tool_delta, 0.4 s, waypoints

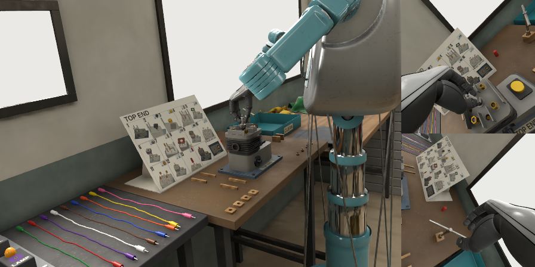R 241 224 1607, 0 100 0, -100 0 5, 29, tips 15 25 124, 21 69 125, 4 69 126. L 123 301 1243, 0 100 -1, 81 0 -59, 3, tips 16 -36 124, 24 -55 125, 7 -54 125. Base. Camera 498, -3 26 96, 99 10 0

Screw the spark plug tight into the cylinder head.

R500500500500500500499t500500500i500500500 L501501500500501591497t500485495i498509496m499508497 B500500500
